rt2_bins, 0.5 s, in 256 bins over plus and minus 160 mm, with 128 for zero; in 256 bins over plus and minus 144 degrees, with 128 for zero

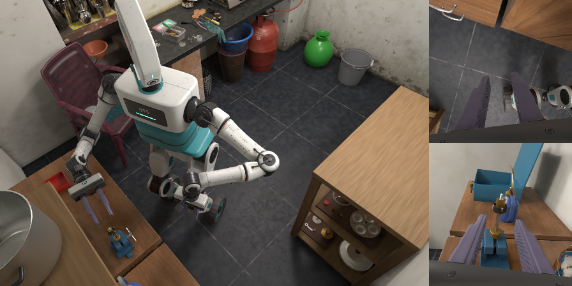R 557 48 1005, 46 86 -23, 88 -48 0, 46. L 348 292 839, 9 -9 -99, 9 -99 10, 34. Base. Camera 765 689 2040, -53 -32 -79, -45 89 -5

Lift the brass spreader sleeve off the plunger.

0 128 128 128 128 128 128 163 179 97 224 130 119 119 187 128 128 128
